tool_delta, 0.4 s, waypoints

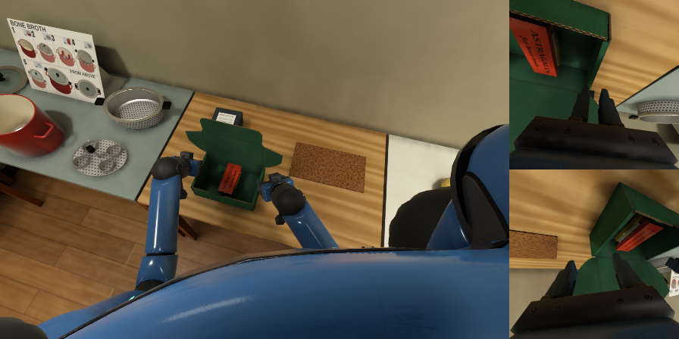R 52 756 347, -17 77 62, -96 0 -27, 66. L -213 772 424, 11 83 55, -98 -1 21, 21. Base. Camera 895, 0 89 46, 100 0 0

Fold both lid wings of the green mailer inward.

R500500500500500500500 L490492514506500507500 B500500500
